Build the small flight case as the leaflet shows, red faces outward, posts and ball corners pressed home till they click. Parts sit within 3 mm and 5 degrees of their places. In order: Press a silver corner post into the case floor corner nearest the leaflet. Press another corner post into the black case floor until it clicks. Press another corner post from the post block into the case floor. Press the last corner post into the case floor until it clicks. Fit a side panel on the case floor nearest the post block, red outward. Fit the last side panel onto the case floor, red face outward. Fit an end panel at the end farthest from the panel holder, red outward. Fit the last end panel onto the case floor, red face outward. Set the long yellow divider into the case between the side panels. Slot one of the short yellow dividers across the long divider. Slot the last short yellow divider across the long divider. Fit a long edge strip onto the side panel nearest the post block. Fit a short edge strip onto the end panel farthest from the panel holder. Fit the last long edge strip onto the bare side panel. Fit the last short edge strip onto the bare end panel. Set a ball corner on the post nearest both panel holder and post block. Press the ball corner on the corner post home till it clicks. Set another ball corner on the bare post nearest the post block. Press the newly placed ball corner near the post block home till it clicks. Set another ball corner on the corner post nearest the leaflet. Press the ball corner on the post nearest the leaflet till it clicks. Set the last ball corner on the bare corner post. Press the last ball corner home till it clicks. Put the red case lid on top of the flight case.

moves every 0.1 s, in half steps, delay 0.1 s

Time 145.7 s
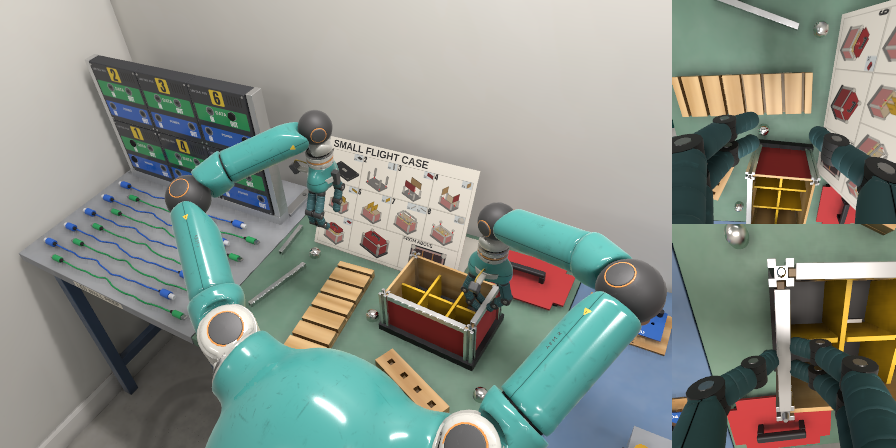C540 R550743465495600504417494555006t500488645i512511646m488511646e588667400 L471716518500600500553500585044t500531645i512470647m488470647e402676494

hold
R501502498
hold
hold
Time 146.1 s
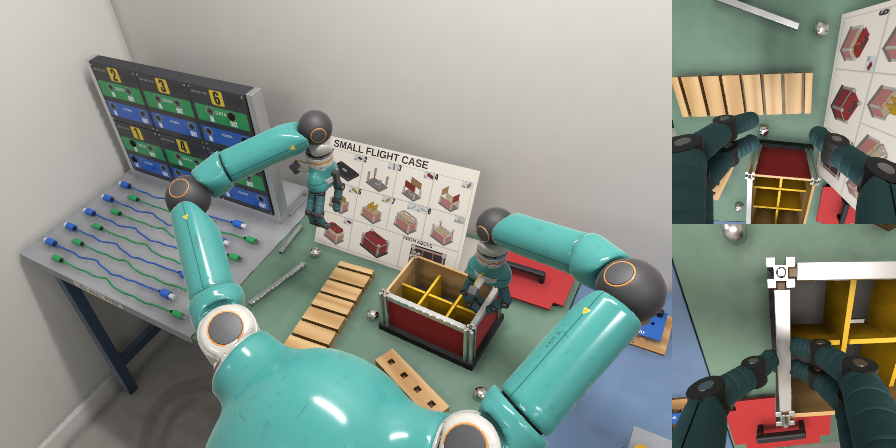C540 R550745465496600504417494555006t500488645i512511646m488511646e587667399 L471716518500600500553500585044t500531645i512470647m488470647e402676494

Rt500518491i500485494m500485493 L496506500500494500500t500496500i500504500m500504500
R499502502t500506497i500495498m500495498 L487516501500488500500t500490500i500510500m500505500
Rt500499500i500501500m500501500 L474530504500478500500i500506500m500505500
R500500500t500498500i500502500m500502500 L465542507501468498500t500495500i500505500m500505500
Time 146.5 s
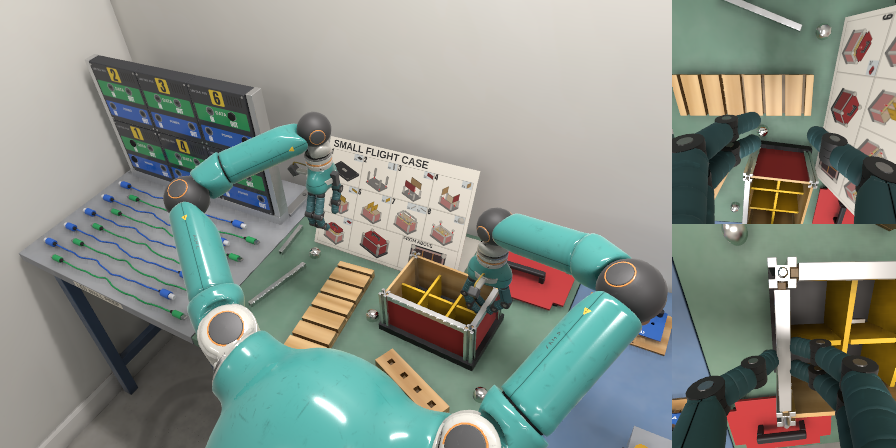C540 R550745465496600504417494555007t500487645i512512646m488511647e587667400 L469718518500600500547500588034t500526645i512475647m488473647e399677493

Rt500497500i500503500m500503500 L456554508499460497500t500497500i500504500m500505500
R500496500t500496500i500504500m500504500 L448564506498454499500t500500501i500501500m500502500
R500486500t500487500i500512500m500513500 L445566507498452499500t500494499i500504499m500504499
R501476498t500485500i500516500m500516500 L445566507498450499500t500499500i500501500m500502500
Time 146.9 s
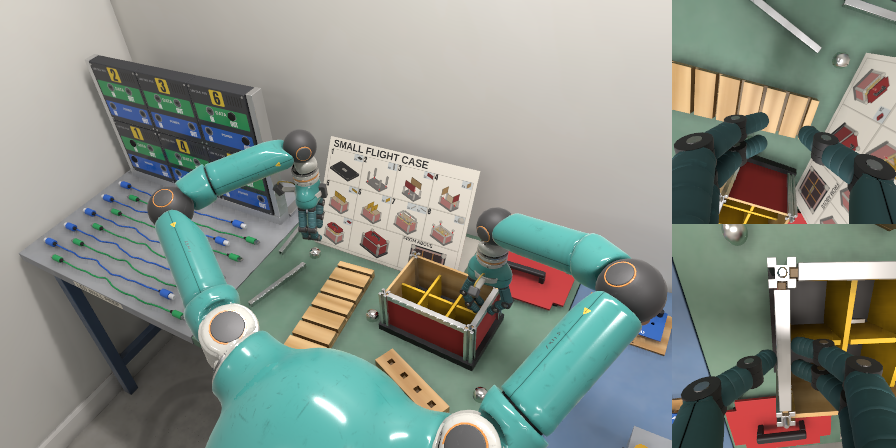C540 R550744465496600504417494555015t500483645i512516646m488515647e587666399 L458731519501600499517500599026t500522646i512479647m488478647e388681489

R505466493500494500500i500513500 L445566507498450499500m500502500
R509458489501484498500t500493500m500508500 L445568507498450499500
R516460476501472498500 L447566508497450501500
R526468463499460497500 L445566507496450500500t500501500
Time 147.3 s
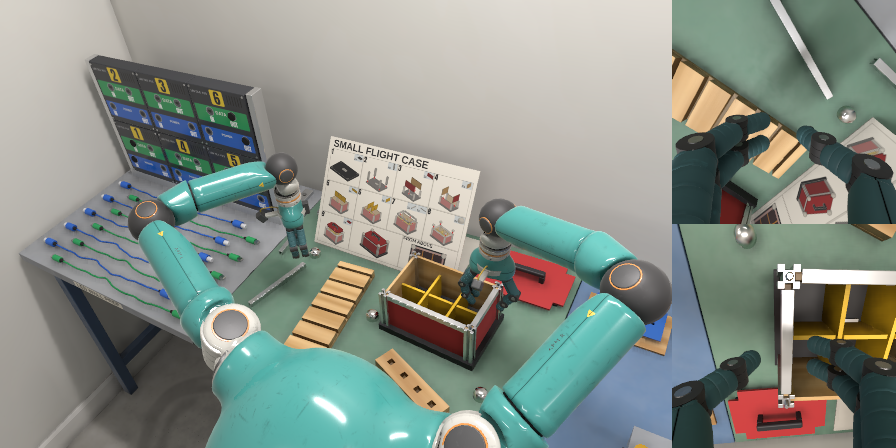C540 R552736463496600505412494547043t500469645i512530646m488530647e589664394 L446746521502600499478502598024t500520645i512480646m488480646e380684484

R532470455499450497500e520494452 L447564508498452499500
R536468450499444497500e520494446 L447564508498452499500
R537466448500442496500 L452558506497458501500
R538466451500440496500 L459548505497464501500
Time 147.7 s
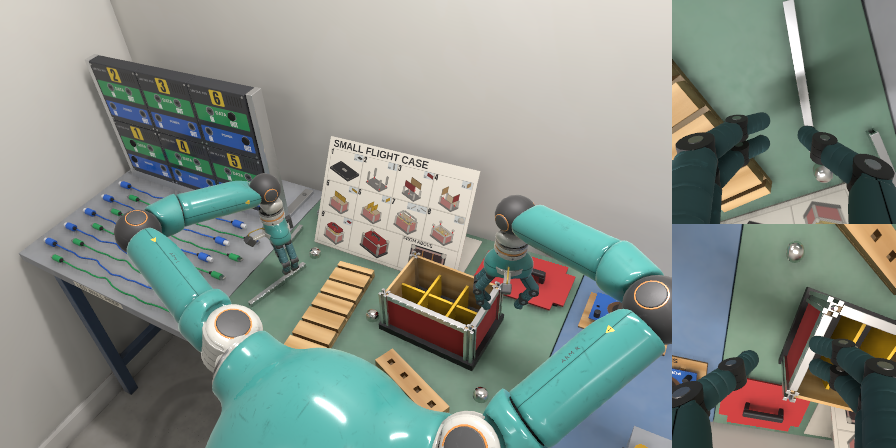C540 R559729453497600503401497511045t500468645i512530646m488530647e594664382 L434760523503600497444504583024t500521645i512480646m488480646e374686480

R538466451499442497500 L472532504500476500500
R536468450499442497500 L484520502500486500500
R537466448497442497500e511502446 L493508501500494500500
R536468450497444497500 L498502499500498500500
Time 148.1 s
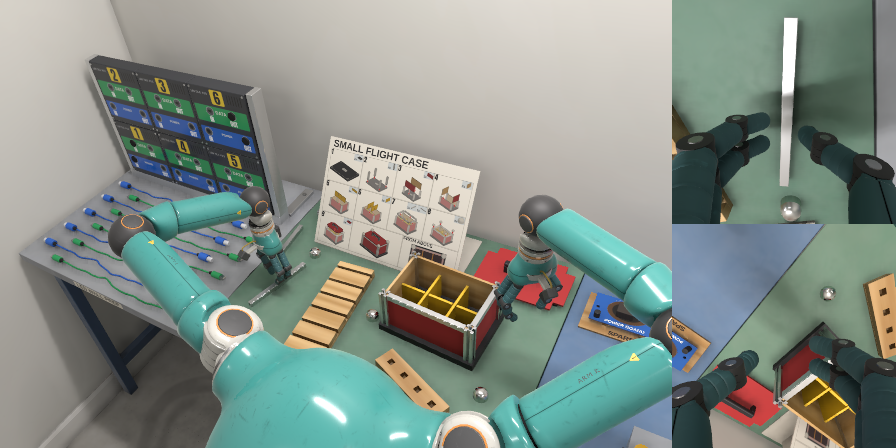C540 R567722442499600503406500466045t500468645i512530646m488530647e598666370 L429767524503600497432505573024t500521645i512480646m488480646e373687478

R533470457498450499500 L500500500
R527476466498456499500
R519484475498470499500
R511490485498482499500
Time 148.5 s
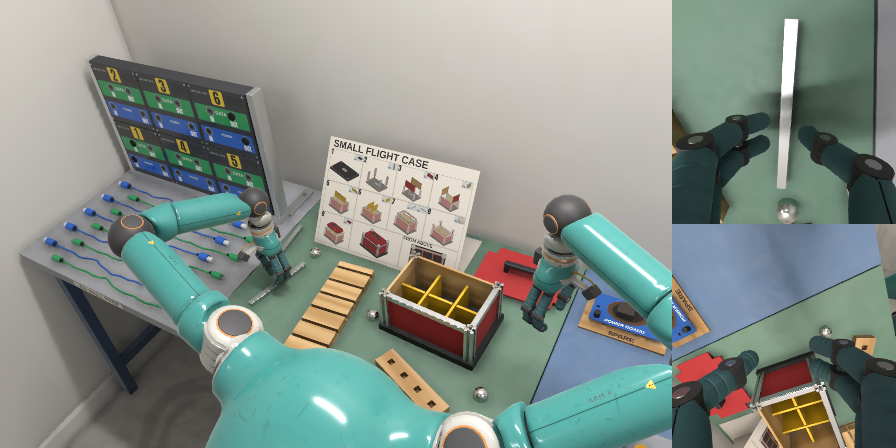C540 R574716433500600501424500435045t500468645i512530646m488530647e599667362 L429767524503600497431505572024t500521645i512480646m488480646e373687478

hold
R501498498
hold
hold
L500514500
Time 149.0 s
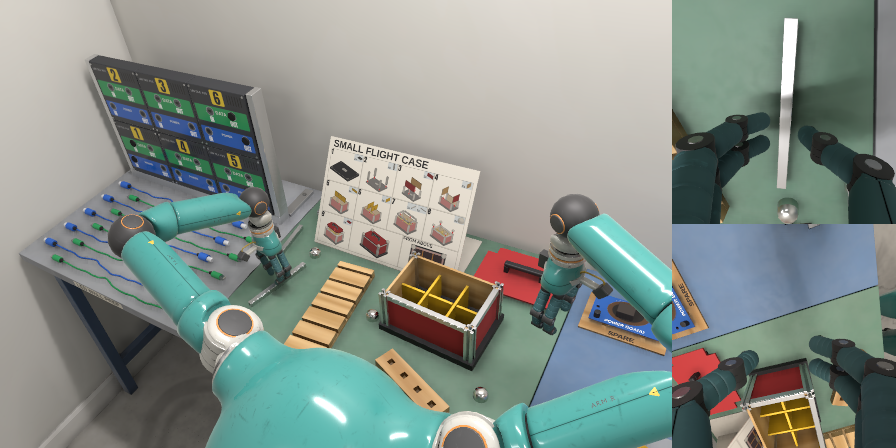C540 R575715431500600500427500431045t500468645i512530646m488530647e599668361 L429767524503600497431505573024t500521645i512480646m488480646e373687478

L500526500
L498532499
L498528499
L500518500
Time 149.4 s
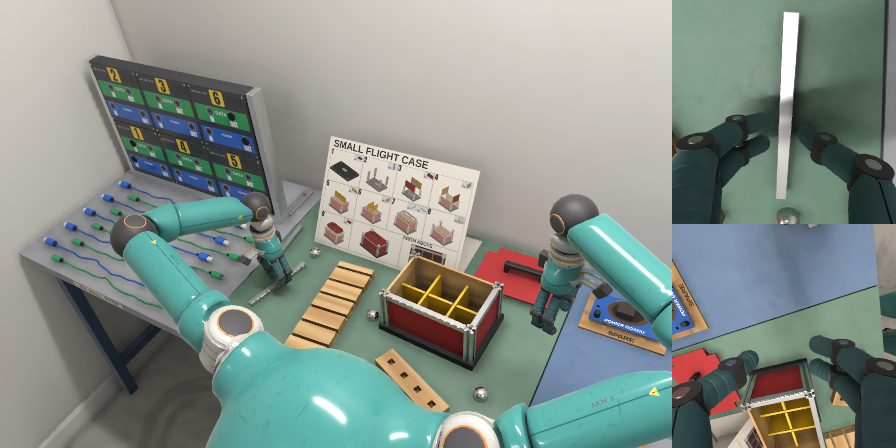C540 R575715431500600500427500431045t500468645i512530646m488530647e599668361 L428772523503600496431505573024t500521645i512480646m488480646e373688480

hold
hold
Lt500496500i500504500m500504500
Li500505500m500505500
Lt500496500i500505500
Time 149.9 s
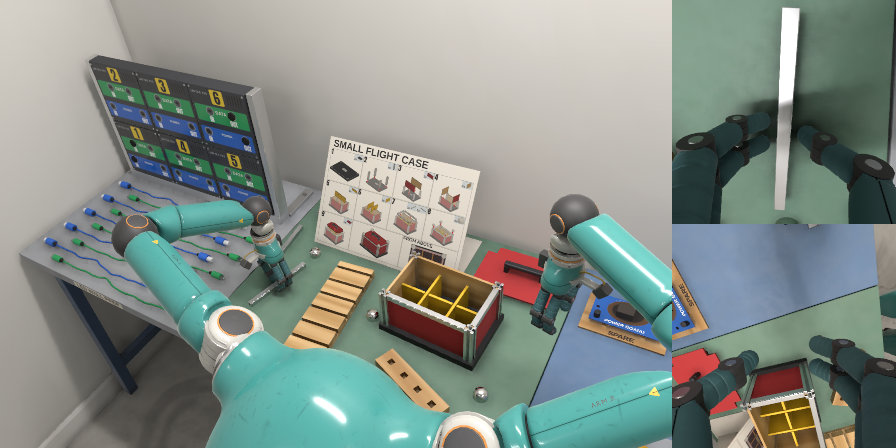C540 R575715431500600501427500431045t500468645i512530646m488530647e599668361 L428774524503600497431504573021t500520645i512481647m488481646e374688480

Lt500496500i500505500m500505500
Lt500496500i500505500m500505500
Lt500496500i500505500m500505500
Lt500496500i500505500m500505500
